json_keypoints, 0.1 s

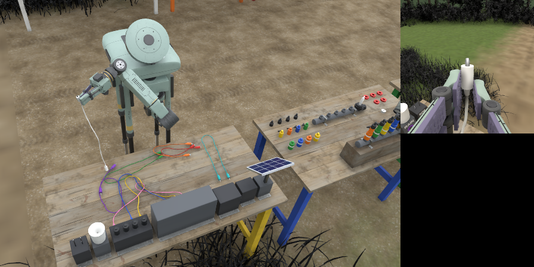R 474 -423 1384, 50 -84 -20, -86 -51 0, 14. Base. Camera 1762 -496 2399, -62 34 -71, 42 91 7
{"arm": {"points": [413.8, -322.0, 1408.1, 488.0, -414.6, 1383.6, 459.1, -431.7, 1383.7]}, "base": [0.0, 0.0, 0.000]}

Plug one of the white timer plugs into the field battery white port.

{"arm": {"points": [413.8, -322.0, 1408.2, 482.1, -418.0, 1383.7, 464.9, -428.2, 1383.7]}, "base": [0.0, -0.1, 0.000]}
